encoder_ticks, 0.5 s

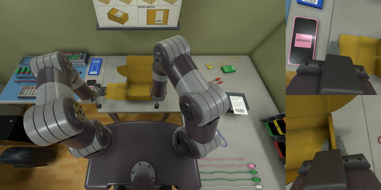R joints -27 28 38 118 37 -40 -11, 409 -106 827, 58 -14 -80, 0 -99 16, 25. L joints 23 7 73 96 -26 -36 3, 418 277 818, 63 -1 -77, -1 -100 0, 0. Torso joints 684. Base. Head 0 63. Camera 2 0 1540, 45 0 -89, 0 -100 0
1739,2370,2485,3390,2464,1588,1921,25,2306,2130,2876,3140,1753,1643,2083,0,684,0,0,2048,2049,2765

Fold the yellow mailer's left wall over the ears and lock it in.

1732,2387,2507,3376,2458,1544,1945,25,2265,2129,2880,3137,1791,1650,2079,0,683,0,0,2048,2050,2764
